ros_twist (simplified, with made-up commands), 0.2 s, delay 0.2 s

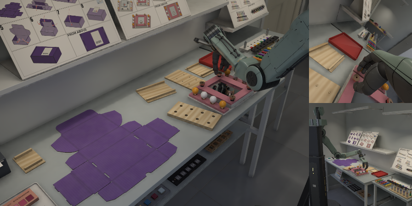R 295 -588 884, 0 0 -100, -62 -78 0, 41, tips 19 26 148, 31 85 150, 8 86 149, -13 49 80. Base. Camera 459 813 1623, 11 -82 -57, -99 -12 -2

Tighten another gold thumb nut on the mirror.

twist: {linear: {x: -0.049, y: 0.041, z: 0.004}, angular: {x: 0.00, y: 0.00, z: 0.73}}
gripper: {position: 0.041}
thumb: {thumb_x: 0.000, thumb_y: 0.000, thumb_z: 0.000}
index: {index_x: 0.000, index_y: 0.000, index_z: 0.000}
middle: {middle_x: 0.000, middle_y: 0.000, middle_z: 0.000}
ring: {ring_x: 0.000, ring_y: 0.000, ring_z: 0.000}
cmd_vel: {linear: {x: 0.000, y: 0.000}, angular: {z: 0.00}}
